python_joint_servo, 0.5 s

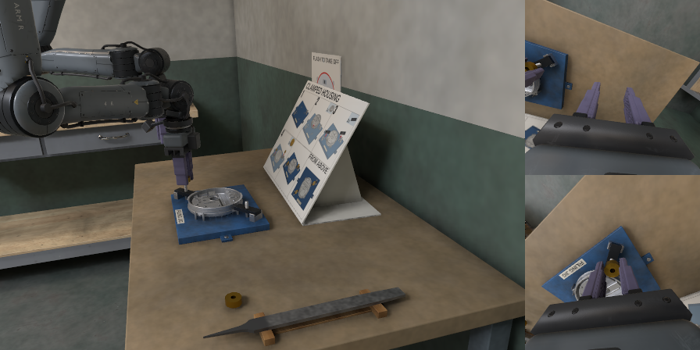R joints -5 7 -53 97 18 -89 55, 264 9 75, 1 0 -100, 34 94 0, 27. L joints -35 12 -17 129 5 -91 28, 214 188 141, 0 0 -100, -23 97 0, 44. Torso joints 678. Base. Camera 300 -1014 431, 15 93 -34, 98 -17 -5
right.servo_j([-0.089, 0.116, -0.919, 1.699, 0.312, -1.549, 0.960])
right.gripper.move(0.027)
left.servo_j([-0.615, 0.211, -0.289, 2.244, 0.087, -1.597, 0.496])
left.gripper.move(0.044)
torso.move(0.678)
base.move(0.000, 0.000, 0.000)

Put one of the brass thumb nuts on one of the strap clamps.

right.servo_j([-0.094, 0.114, -0.913, 1.690, 0.310, -1.536, 0.955])
right.gripper.move(0.000)
left.servo_j([-0.616, 0.210, -0.288, 2.244, 0.087, -1.597, 0.495])
